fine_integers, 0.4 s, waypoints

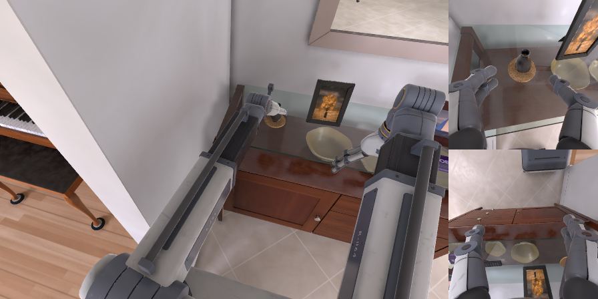R 502 -247 1083, 0 0 -100, 0 100 0, 126, tips 0 -75 146, 12 74 147, -12 74 147. L 802 40 992, 73 -17 -66, -17 -98 6, 88, tips 0 53 146, 12 -52 147, -12 -52 147. Camera 35 21 1636, 61 18 -77, 28 -96 0
50195,-24664,108286,-5,-31397,-2,12610,0,-7487,14559,1151,7361,14675,-1152,7361,14675,80177,4002,99192,27473,-2026,12273,8755,0,5306,14576,1152,-5159,14666,-1151,-5159,14665

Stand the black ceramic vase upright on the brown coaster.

done
